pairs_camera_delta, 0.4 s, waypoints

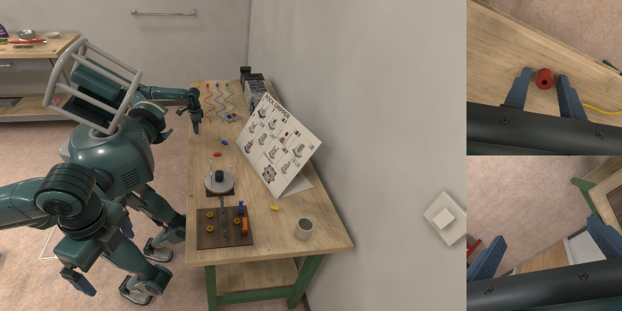R -244 205 495, -3 75 66, 29 -62 73, 110. L -206 -142 1374, -3 75 66, -33 -63 70, 36. Base. Camera 820, 3 -75 -66

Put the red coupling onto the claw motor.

R: position x=+0 y=+0 z=+0 | L: position x=+0 y=+0 z=+0 grip=-22
